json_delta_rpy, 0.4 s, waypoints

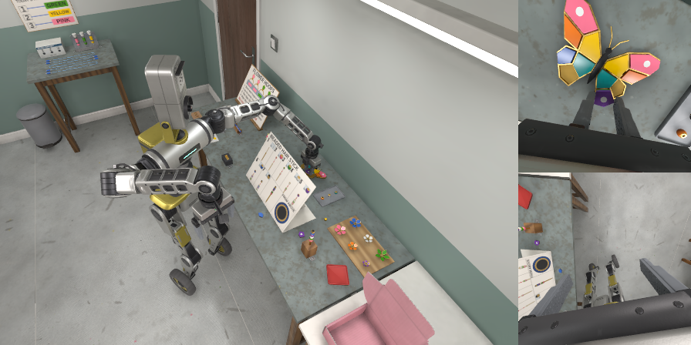R 470 -221 467, 0 0 -100, -17 -99 0, 110. L 413 536 38, 0 0 -100, 95 -32 0, 31. Base. Camera 913 -583 1296, -41 55 -73, 80 60 0

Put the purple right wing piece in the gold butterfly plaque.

{"right": {"position": {"x": -0.2, "y": -0.3, "z": 0.0}}, "left": {"position": {"x": -0.7, "y": -0.3, "z": -3.9}, "rotation": {"roll": 0.1, "pitch": -0.2, "yaw": 0.0}, "grip": 0.23}}
